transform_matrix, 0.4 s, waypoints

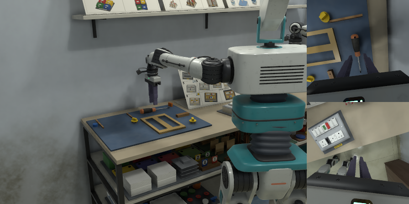R 450 -300 236, 0 1 -100, 0 -100 -1, 13. L 583 476 73, 0 0 -100, 91 41 0, 44. Base. Camera -1156 515 634, 95 -2 -31, -3 -100 -4
right matrix: 1.000 0.002 0.000 0.450 0.002 -1.000 0.005 -0.300 0.000 -0.005 -1.000 0.236; gripper: 0.013
left matrix: -0.406 0.914 -0.004 0.583 0.914 0.406 0.000 0.476 0.002 -0.003 -1.000 0.073; gripper: 0.044
base: 0.000 0.000 0.000

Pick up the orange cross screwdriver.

right matrix: 1.000 0.002 0.000 0.450 0.002 -1.000 0.005 -0.299 0.000 -0.005 -1.000 0.236
left matrix: -0.414 0.910 -0.004 0.581 0.910 0.414 0.000 0.479 0.002 -0.003 -1.000 0.023
